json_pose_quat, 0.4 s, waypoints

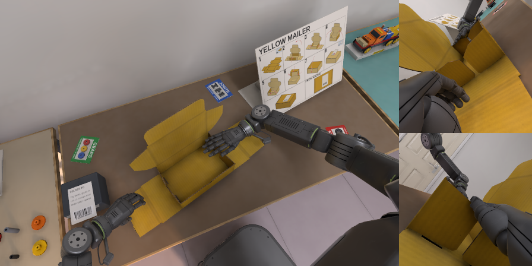R 467 -124 17, -2 63 -78, 12 78 62, 23, tips 41 88 62, 22 119 84, 3 129 85, -15 122 82, -33 104 70. L 472 225 25, 9 -30 -95, -24 92 -31, 55, tips 11 -2 104, 17 -70 106, 3 -71 105, -10 -71 102, -23 -73 91. Base. Camera 245 107 793, 39 -25 -89, -58 -81 -3
{"right": {"position": [0.467, -0.124, 0.017], "rotation": [0.030, -0.051, -0.942, -0.331], "gripper": 0.023, "thumb": [0.041, 0.088, 0.062], "index": [0.022, 0.119, 0.084], "middle": [0.003, 0.129, 0.085], "ring": [-0.015, 0.122, 0.082], "little": [-0.033, 0.104, 0.070]}, "left": {"position": [0.472, 0.225, 0.025], "rotation": [0.024, -0.127, 0.979, -0.157], "gripper": 0.055, "thumb": [0.011, -0.002, 0.104], "index": [0.017, -0.070, 0.106], "middle": [0.003, -0.071, 0.105], "ring": [-0.010, -0.071, 0.102], "little": [-0.023, -0.073, 0.091]}, "base": [0.000, 0.000, 0.000]}

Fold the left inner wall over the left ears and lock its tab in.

{"right": {"position": [0.466, -0.124, 0.010], "rotation": [0.040, -0.055, -0.942, -0.327], "gripper": 0.024, "thumb": [0.042, 0.087, 0.064], "index": [0.022, 0.120, 0.082], "ring": [-0.015, 0.121, 0.082], "little": [-0.035, 0.097, 0.077]}, "left": {"position": [0.473, 0.222, 0.045], "rotation": [0.022, -0.119, 0.975, -0.186], "gripper": 0.041, "thumb": [0.014, -0.012, 0.105]}, "base": [0.000, 0.000, -0.001]}
